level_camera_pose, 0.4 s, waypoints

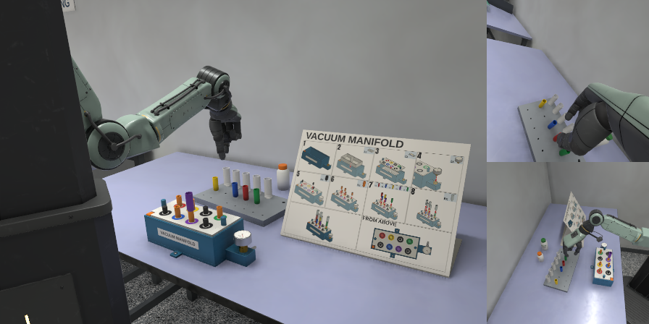R -80 345 1198, 1 100 6, 19 -6 98, 17, tips 19 31 148, 20 81 150, 8 52 89, -13 48 80. Base. Camera 545, -2 31 95, 100 6 0
R480586549501600506519494598017t500500500i500500500m500500500r500500500 B500500500

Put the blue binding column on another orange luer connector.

R485598565501600507515493599017i500499500
